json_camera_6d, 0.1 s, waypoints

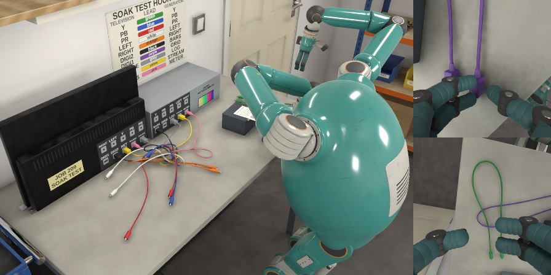R 405 -299 1709, -10 78 61, -42 52 -74, 26, tips 0 -22 130, 12 21 131, -12 21 130. L 286 -6 1594, -44 70 56, 87 48 9, 11, tips 0 14 144, 12 -14 145, -12 -14 145. Base. Camera 1785, 1 -82 -57
{"right": {"position": [0.405, -0.299, 1.709], "rotation": [0.903, 0.330, -0.276, -0.418, 0.525, -0.741], "gripper": 0.026, "thumb": [0.000, -0.022, 0.130], "index": [0.012, 0.021, 0.131], "middle": [-0.012, 0.021, 0.130]}, "left": {"position": [0.286, -0.006, 1.594], "rotation": [0.205, -0.531, 0.823, 0.875, 0.476, 0.089], "gripper": 0.011, "thumb": [0.000, 0.014, 0.144], "index": [0.012, -0.014, 0.145], "middle": [-0.012, -0.014, 0.145]}, "base": [0.000, 0.000, 0.000]}

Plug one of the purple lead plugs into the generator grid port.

{"right": {"position": [0.405, -0.299, 1.709], "rotation": [0.902, 0.332, -0.277, -0.420, 0.520, -0.744], "gripper": 0.026, "thumb": [0.000, -0.022, 0.130], "index": [0.012, 0.021, 0.130], "middle": [-0.012, 0.021, 0.130]}, "left": {"position": [0.285, 0.000, 1.598], "rotation": [0.202, -0.535, 0.820, 0.880, 0.467, 0.088], "gripper": 0.017, "thumb": [0.000, 0.018, 0.145], "index": [0.012, -0.016, 0.147], "middle": [-0.012, -0.016, 0.146]}, "base": [0.000, 0.000, 0.000]}
